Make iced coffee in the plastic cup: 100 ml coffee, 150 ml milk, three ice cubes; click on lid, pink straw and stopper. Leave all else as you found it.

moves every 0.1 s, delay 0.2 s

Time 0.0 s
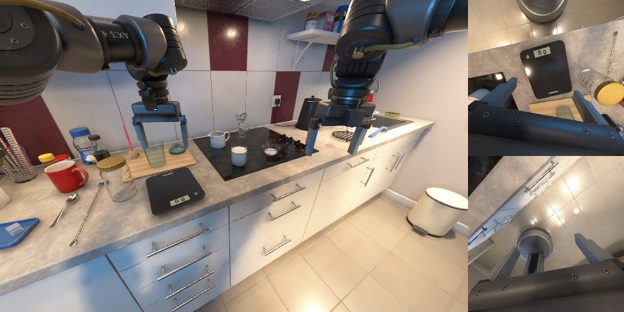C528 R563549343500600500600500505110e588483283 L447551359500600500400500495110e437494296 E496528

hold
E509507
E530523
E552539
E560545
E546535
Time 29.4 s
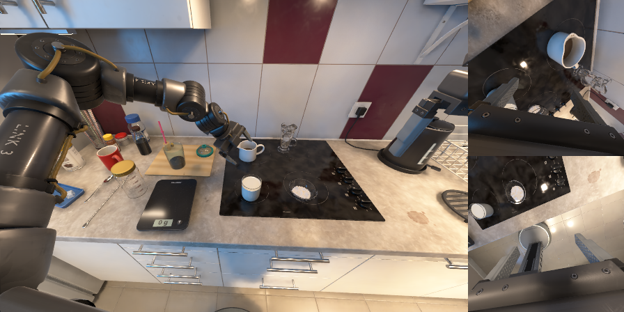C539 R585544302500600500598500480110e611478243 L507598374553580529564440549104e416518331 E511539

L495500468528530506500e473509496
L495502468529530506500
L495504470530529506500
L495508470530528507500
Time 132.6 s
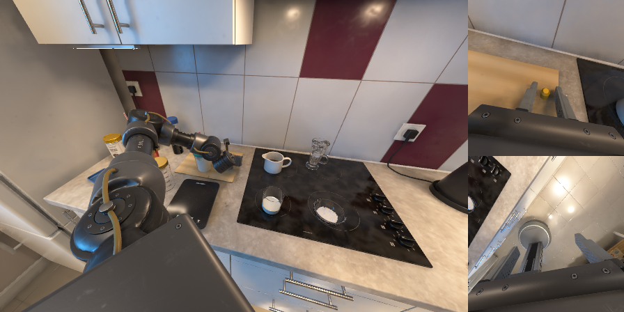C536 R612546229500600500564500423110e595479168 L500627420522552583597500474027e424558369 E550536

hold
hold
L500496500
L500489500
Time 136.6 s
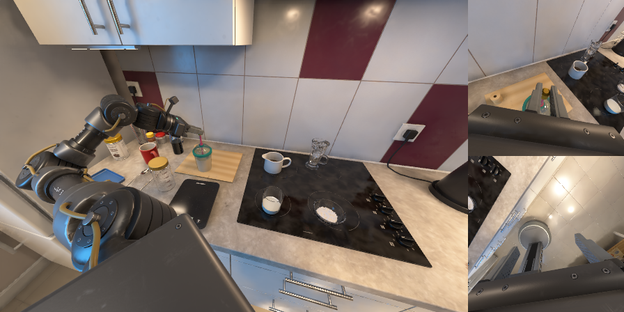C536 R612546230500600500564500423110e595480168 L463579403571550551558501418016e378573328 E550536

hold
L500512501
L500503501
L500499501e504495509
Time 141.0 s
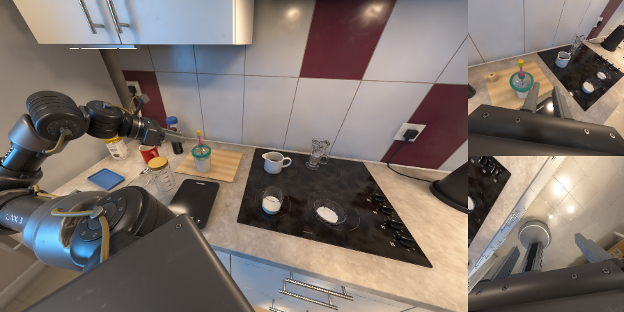C536 R612546229500600500564500423110e595479168 L453569371570552549557500418026e368570304 E550536

done
